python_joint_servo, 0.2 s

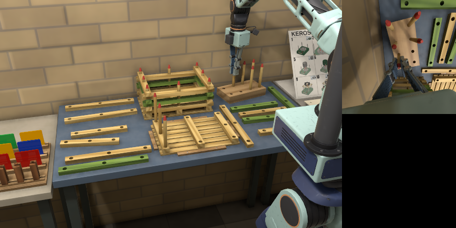R joints -11 59 -13 63 13 59 72, 668 44 114, 0 0 -100, -97 -26 0, 10. Torso joints 399. Base. Camera -641 627 726, 84 -19 -51, -22 -97 -1
arm.servo_j([-0.187, 1.037, -0.228, 1.105, 0.228, 1.027, 1.258])
arm.gripper.move(0.010)
torso.move(0.399)
base.move(0.000, 0.000, 0.000)

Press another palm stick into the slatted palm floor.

arm.servo_j([-0.189, 1.008, -0.232, 1.104, 0.224, 1.057, 1.260])
arm.gripper.move(0.000)
